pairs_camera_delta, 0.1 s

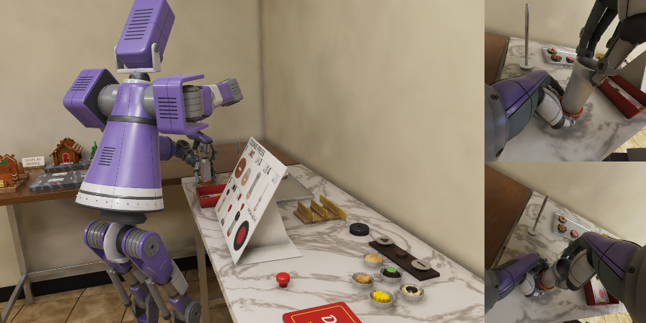R -163 -13 1748, 4 96 26, 99 -1 -13, 42, tips 14 18 124, 25 74 125, 6 75 125, -10 40 61. L -161 84 1783, 12 82 -56, -99 7 -11, 31, tips 15 -16 124, 17 -79 126, 6 -45 64, -10 -43 57. Base. Camera 559, -4 -96 -26

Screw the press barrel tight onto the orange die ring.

R: position x=-1 y=+0 z=+1 rotation rx=+1.1 ry=+25.1 rz=+6.9 grip=-15 thumb thumb_x=+3 thumb_y=+22 thumb_z=-5 index index_x=-2 index_y=-11 index_z=-2 middle middle_x=+0 middle_y=-11 middle_z=-3 ring ring_x=+0 ring_y=+0 ring_z=-2 | L: position x=+0 y=+0 z=+0 rotation rx=+0.0 ry=+0.0 rz=-0.2 grip=-15 thumb thumb_x=+2 thumb_y=-34 thumb_z=-10 index index_x=+1 index_y=+34 index_z=-10 middle middle_x=+0 middle_y=-1 middle_z=-1 ring ring_x=+0 ring_y=+0 ring_z=-1 | base forward=+0 left=+0 turn_left=+0.0
